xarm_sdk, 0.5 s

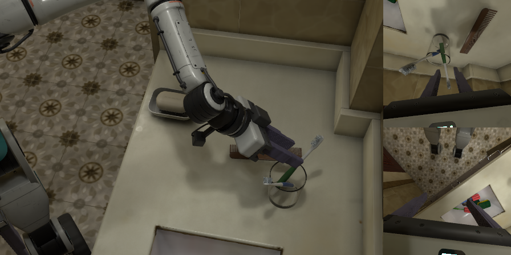R 437 52 289, 0 0 -100, 0 100 0, 128. L 462 669 132, 37 61 -70, -92 37 -16, 43. Camera 836 201 1017, -50 30 -81, 55 83 -3
right.set_servo_cartesian([437.4, 52.4, 289.2, 180.0, 0.1, -180.0])
right.set_gripper_position(850)
left.set_servo_cartesian([462.3, 668.5, 132.3, -167.2, 43.8, -103.1])
left.set_gripper_position(283)

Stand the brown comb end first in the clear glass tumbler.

right.set_servo_cartesian([437.4, 52.5, 289.2, 180.0, 0.1, -180.0])
left.set_servo_cartesian([428.4, 637.9, 136.1, -171.1, 40.3, -109.7])
